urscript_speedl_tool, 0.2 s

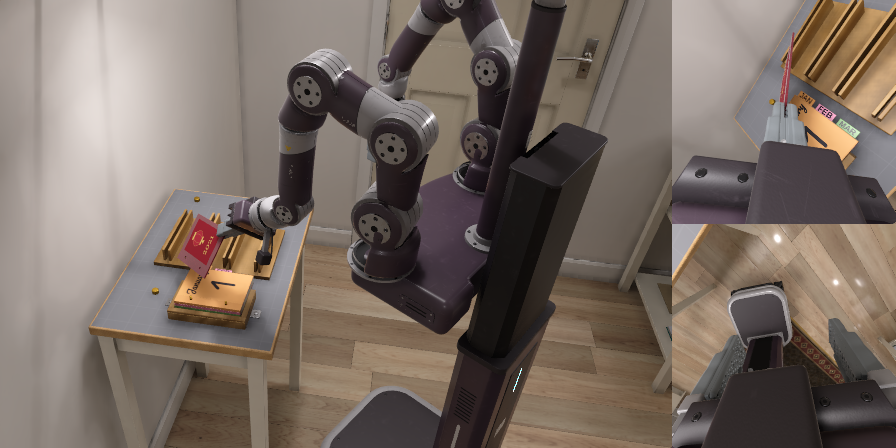R 170 800 1367, 0 100 0, 65 0 76, 94. L -198 833 1042, -69 62 38, 72 62 30, 2. Base. Camera 1018, 3 61 79, 100 -5 0

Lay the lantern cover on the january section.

speedl(in_tool([0.000, 0.000, 0.000, 0.00, 0.00, 0.00]), a=5) # right
rq_move(0) # right
speedl(in_tool([-0.036, 0.016, 0.040, 0.55, -0.38, 0.14]), a=5) # left
rq_move(255) # left
set_base([0.000, 0.000, 0.00])
